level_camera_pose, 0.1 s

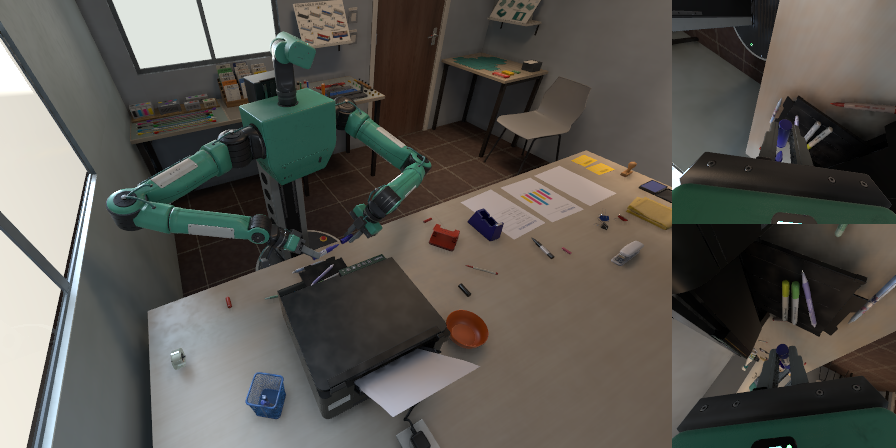R -88 772 711, 78 62 4, -49 57 66, 15. L 34 775 800, -56 83 5, 55 42 -72, 17. Base. Camera 927, -1 67 75, 100 2 0
R478693428578562504451557566015 L509694450444583505555542428017 B500500500

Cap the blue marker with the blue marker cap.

R478693428578562504451557566000 L508694450444583505555542428009
